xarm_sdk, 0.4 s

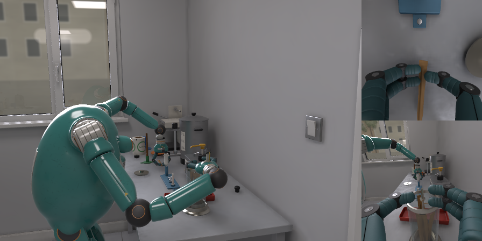R 463 -159 244, 1 100 1, 100 -1 1, 21, tips 0 -20 129, 12 18 131, -12 18 130. L 420 513 35, 2 -3 -100, -100 4 -2, 5, tips 0 13 130, 12 -9 131, -12 -9 131. Base. Camera 79 -1420 614, 23 96 -15, 97 -24 -2
right.set_servo_cartesian([462.9, -158.6, 243.8, 41.6, -89.5, -132.0])
right.set_gripper_position(142)
right.move_thumb(0.0, -19.8, 129.3)
right.move_index(11.5, 18.5, 130.6)
right.move_middle(-11.5, 18.1, 130.3)
left.set_servo_cartesian([419.8, 513.2, 35.0, -178.9, -1.6, -92.2])
left.set_gripper_position(34)
left.move_thumb(0.0, 12.8, 129.5)
left.move_index(11.5, -9.4, 130.8)
left.move_middle(-11.5, -9.4, 130.8)
base.move(0.0, 0.0, 0.0)

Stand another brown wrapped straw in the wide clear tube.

right.set_servo_cartesian([435.4, -223.9, 253.4, 28.8, -89.6, -119.2])
right.set_gripper_position(141)
right.move_thumb(0.0, -19.8, 129.4)
right.move_index(11.5, 18.9, 130.5)
right.move_middle(-11.5, 18.2, 130.3)
left.set_servo_cartesian([435.5, 452.9, 104.2, -173.9, -8.5, -93.3])
left.set_gripper_position(0)
left.move_thumb(0.0, 8.0, 126.9)
left.move_index(11.5, -6.3, 129.5)
left.move_middle(-11.5, -6.4, 129.4)
base.move(0.2, 0.0, 0.0)
